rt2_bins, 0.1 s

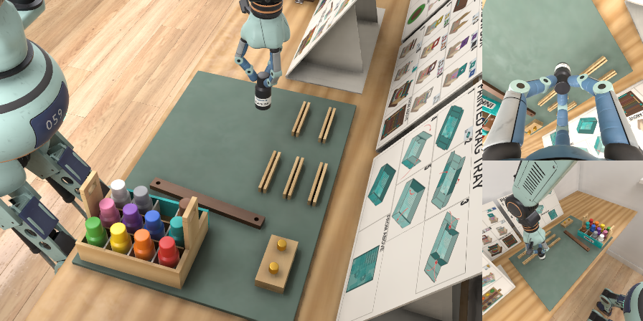R 498 121 143, 1 1 -100, 98 20 1, 21, tips 0 -19 146, 15 9 146, -16 9 145. Base. Camera 676 -772 821, -17 68 -72, 97 26 2

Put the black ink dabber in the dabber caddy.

0 123 111 129 128 128 132 244 128 130 127 128 128 128 129 128 127 128 128 128
